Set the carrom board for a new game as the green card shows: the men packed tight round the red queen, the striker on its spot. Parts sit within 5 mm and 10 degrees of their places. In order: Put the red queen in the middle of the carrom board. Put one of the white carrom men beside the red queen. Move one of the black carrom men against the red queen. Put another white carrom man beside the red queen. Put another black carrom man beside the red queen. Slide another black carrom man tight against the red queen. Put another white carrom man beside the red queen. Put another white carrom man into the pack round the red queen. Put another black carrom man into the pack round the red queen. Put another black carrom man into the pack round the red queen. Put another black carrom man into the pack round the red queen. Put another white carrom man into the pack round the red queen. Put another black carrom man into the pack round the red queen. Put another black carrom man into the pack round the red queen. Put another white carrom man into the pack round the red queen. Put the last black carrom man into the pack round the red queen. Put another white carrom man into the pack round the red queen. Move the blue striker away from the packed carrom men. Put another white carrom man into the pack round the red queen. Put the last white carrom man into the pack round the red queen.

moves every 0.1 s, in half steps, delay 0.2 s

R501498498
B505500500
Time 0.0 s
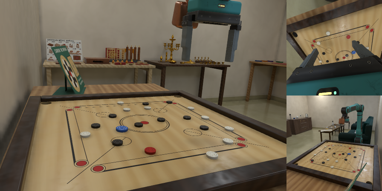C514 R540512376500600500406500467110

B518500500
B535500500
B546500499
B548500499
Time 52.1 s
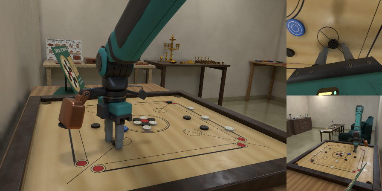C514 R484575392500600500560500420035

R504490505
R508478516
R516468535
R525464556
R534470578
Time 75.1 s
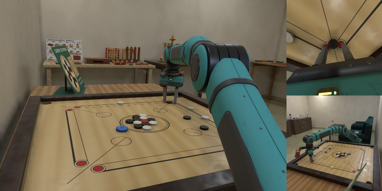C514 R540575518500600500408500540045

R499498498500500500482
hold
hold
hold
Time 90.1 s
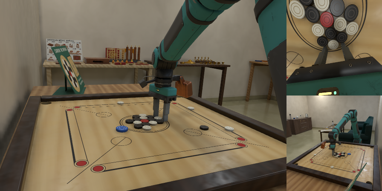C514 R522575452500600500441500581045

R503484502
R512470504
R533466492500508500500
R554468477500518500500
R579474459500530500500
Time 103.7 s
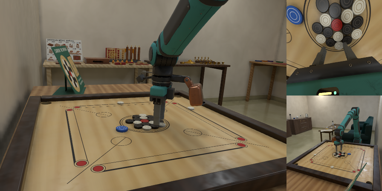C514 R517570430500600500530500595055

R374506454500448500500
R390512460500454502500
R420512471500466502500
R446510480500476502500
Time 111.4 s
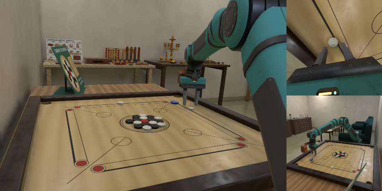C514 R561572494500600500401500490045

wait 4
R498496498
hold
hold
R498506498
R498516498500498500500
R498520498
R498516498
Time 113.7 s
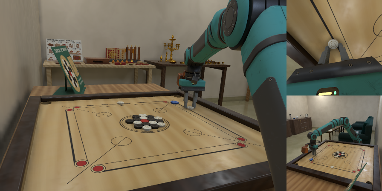C514 R560574493500600500401500489030

R396480433500458500500
R385482426500452500500
R379486422500448500500
R376488420500446500500
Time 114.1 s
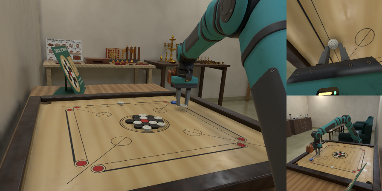C514 R548570486500600500403500474030

R374490420500446500500
R374492419500446500500
R376496419500448500500
R375500418499448502500
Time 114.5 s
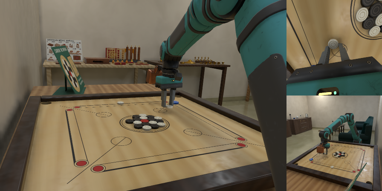C514 R529569474500600500415500448030

R373502419499448502500
R374504419499446502500
R377504422500448500500
R385508425500452500500
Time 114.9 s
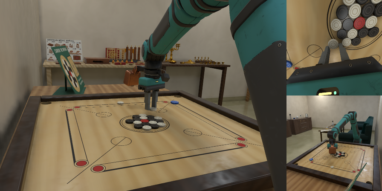C514 R510569463500600500432500427030

R398508434500458500500
R420506447498466501500
R446506462498476501500
R468504478
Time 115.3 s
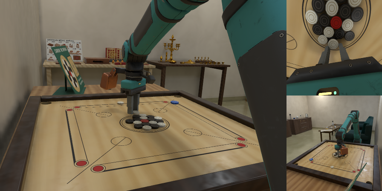C514 R493571452501600500452501412030

R484500490501492502500
R493498494
hold
R499498498500500500500
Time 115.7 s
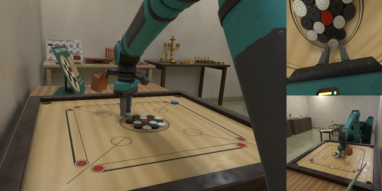C514 R488572449500600500460500408030

hold
hold
R502508499500502500500
R504518498
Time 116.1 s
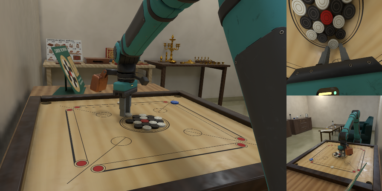C514 R488572448500600500460500408030

R507522497
R509518496
R509508496
R507502497500500500515
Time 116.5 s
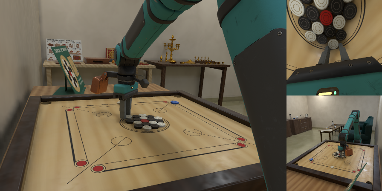C514 R488574448500600500460500409030

hold
hold
hold
R499496498
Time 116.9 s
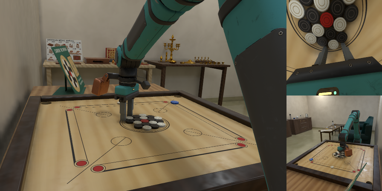C514 R489575448500600500459500409045

R492484501
R484472509
R479466536500492500500
R477468567500482500500
R475476603500470500500
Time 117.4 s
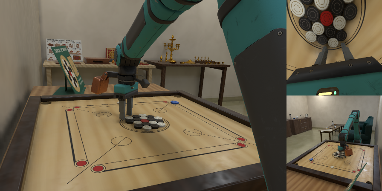C514 R488573449500600500460500409045

R470480627500462500500
R467486642500458500500
R465492651500456500500
R466500653500456500500
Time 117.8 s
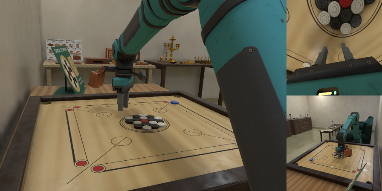C514 R484569464500600500473500404045

R467506649500456502500
R471510633502460502500
R476512614502466500500
R483510582502474500500
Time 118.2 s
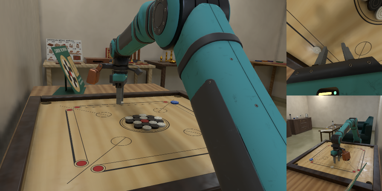C514 R478570486500600499496499400045

R488508554
R494504530
R499500512500496500500
hold
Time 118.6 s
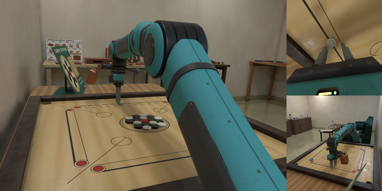C514 R476572499500600500509500400045

hold
hold
hold
hold
hold
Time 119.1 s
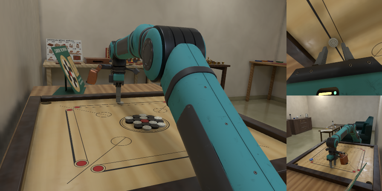C514 R476572500500600500510500401045

hold
hold
R500508498
R500518498
R500520498
R500516500
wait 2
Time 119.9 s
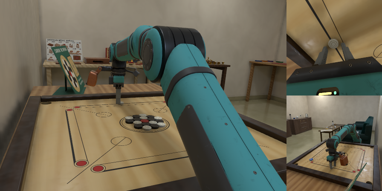C514 R476574500500600500510499401045

R500498498502498500482
hold
hold
R500496498500500500500
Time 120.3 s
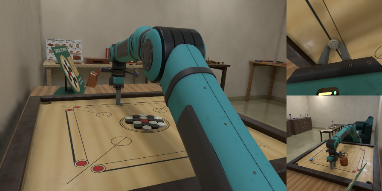C514 R476575501500600500511500401031

R500496496
R504484486
R505472470
R512466443500494500500
R517470417500486500500
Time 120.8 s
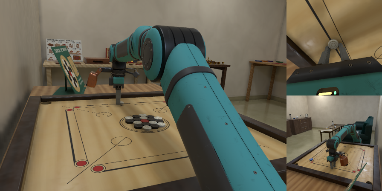C514 R476575500500600500511500401030

R522476392500478500500
R527480374500474500500
R528484363500470500500
R530486359500470500500
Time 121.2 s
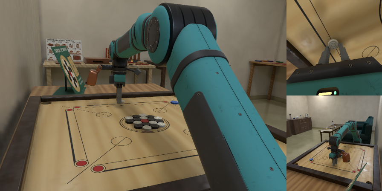C514 R478571490500600500516500401030

R530490357500468500500
R528494356498470499500
R529498354498470499500
R529502355498470499500
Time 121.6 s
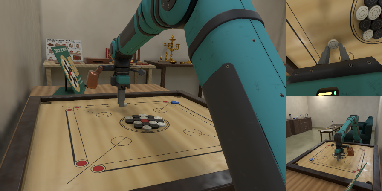C514 R482569470500600501531501405030

R530504356499470502500
R530506361499470502500
R526508376499474502500
R524510394498478499500
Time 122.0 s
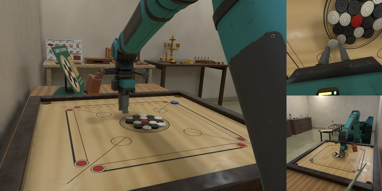C514 R486570449500600501546500411030

R518508422498484499500
R513506448
R505502472500494500500
hold
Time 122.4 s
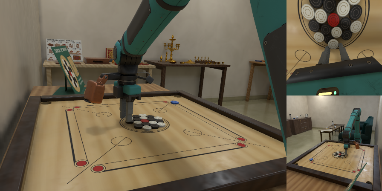C514 R490571432500600500557500418030

R499498494500498500500
hold
hold
R501508498
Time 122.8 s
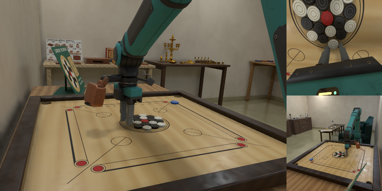C514 R490572428500600500559500419030

R503518500
R504522501
R508516503
R508508503
R506502502500500500515
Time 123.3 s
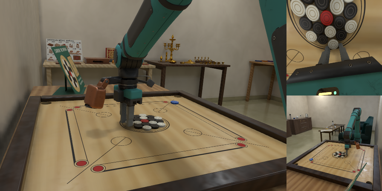C514 R490574429500600500559500419030

hold
hold
hold
R500494497
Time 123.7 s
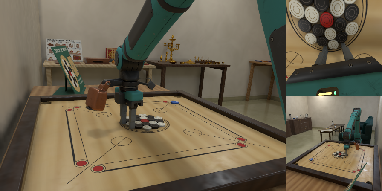C514 R491575429500600500559500419045

R493484492
R486468485500500500540
R484454464500500500540
R485442439500500500540
R487432413500500500533
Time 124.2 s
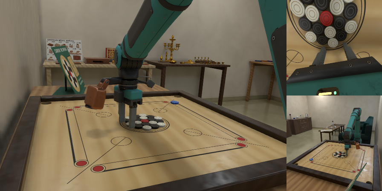C514 R490573428500600500559500419066

R487422396
R488416385
R487414379
R488414377
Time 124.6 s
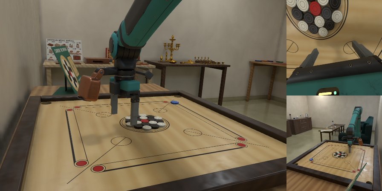C514 R488563416500600500559500419110

R488416382
R489424393
R490432408
R494450431
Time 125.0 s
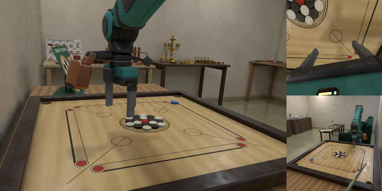C514 R486551398500600500559500419110

R496466455
R499482474
hold
hold
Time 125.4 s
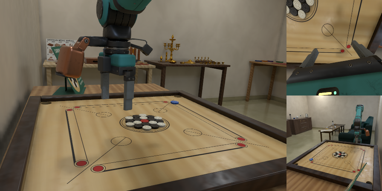C514 R485543388500600500559500419110

hold
hold
hold
hold
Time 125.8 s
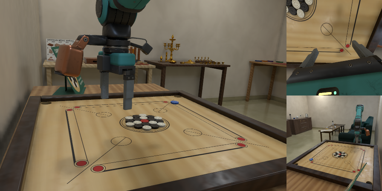C514 R485543387500600500559500419110

hold
hold
hold
hold
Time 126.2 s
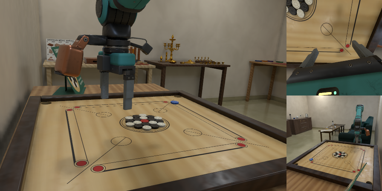C514 R485543387500600500559500419110

hold
hold
hold
hold
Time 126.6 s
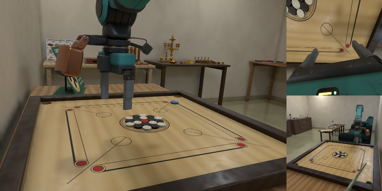C514 R485543387500600500559500419110

done
